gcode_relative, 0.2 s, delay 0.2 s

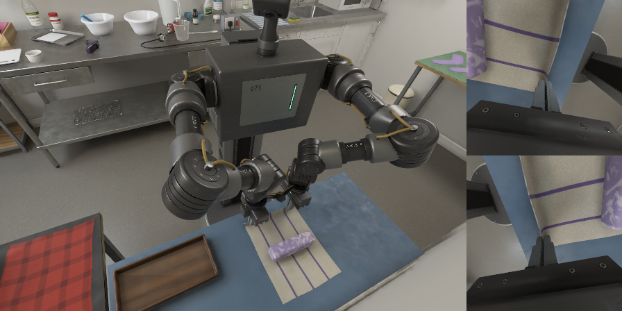R 363 -125 25, 0 0 -100, 99 10 0, 3. L 347 34 25, 0 0 -100, -100 -10 0, 2. Base. Camera 704 -333 772, -65 24 -73, 31 95 3

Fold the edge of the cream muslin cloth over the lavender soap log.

T1 G91 G1 X28.1 Y1.9 Z26.8 A0.0 B0.0 C0.0 S0.0
T2 G91 G1 X28.4 Y2.6 Z27.5 A0.0 B0.0 C0.0 S4.3
